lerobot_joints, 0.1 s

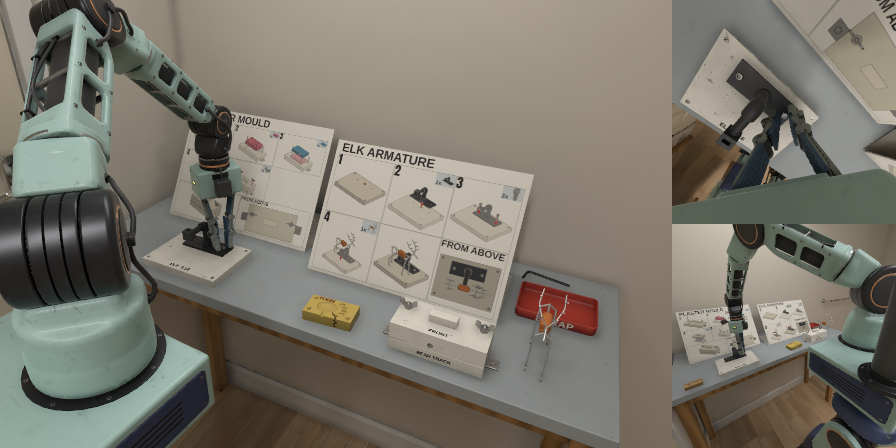R joints -49 58 -31 84 36 49 124, 530 274 49, 0 0 -100, 88 -48 0, 16. Torso joints 418. Camera -207 -438 636, 77 43 -48, 50 -87 2
{"j1.pos": -49.0, "j2.pos": 57.6, "j3.pos": -31.5, "j4.pos": 84.3, "j5.pos": 36.0, "j6.pos": 48.5, "j7.pos": 123.6, "grip.pos": 11, "t1.pos": 418.0}

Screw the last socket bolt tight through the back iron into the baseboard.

{"j1.pos": -45.5, "j2.pos": 56.3, "j3.pos": -26.0, "j4.pos": 83.8, "j5.pos": 29.9, "j6.pos": 47.4, "j7.pos": 102.8, "grip.pos": 16, "t1.pos": 418.0}
